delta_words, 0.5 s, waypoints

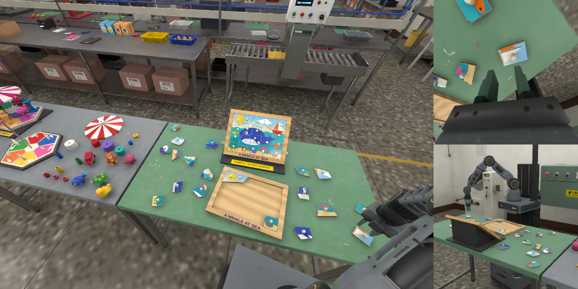R 565 694 224, 0 100 0, 56 1 -83, 34. Base. Camera 776, 0 74 68, 100 0 0

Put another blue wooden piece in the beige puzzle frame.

R right 30 down 16 near 3 tipnear 1 cw 16 B500500500
